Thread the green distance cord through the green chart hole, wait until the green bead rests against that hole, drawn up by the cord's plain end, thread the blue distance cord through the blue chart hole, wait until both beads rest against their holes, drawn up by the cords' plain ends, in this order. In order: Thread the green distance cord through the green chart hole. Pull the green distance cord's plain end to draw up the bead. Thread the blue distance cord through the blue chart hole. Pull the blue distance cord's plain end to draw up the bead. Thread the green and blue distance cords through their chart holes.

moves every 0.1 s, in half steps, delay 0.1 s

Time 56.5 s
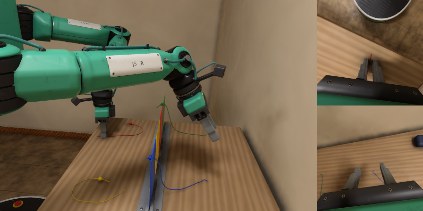C522 R541574392556583495491500400050e437524337 L453614450500600500483500599013e453534539

hold
L499500499500500500497
hold
L499500499499500499497
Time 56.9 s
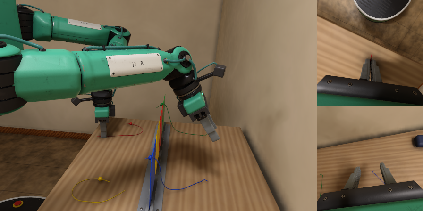C522 R541574392556583495491500400050e437524337 L453614450500600500483500599004e453534539

hold
hold
L497498500500506500500
L499498507500526500500
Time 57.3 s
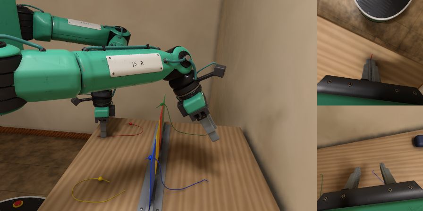C522 R541574392556583495491500400050e437524337 L453614450500600500484500599000e453534539

L502496516500548500500
L502494521500560500500e496482513
L502494521500562500500e497476511
L503496520500562500500
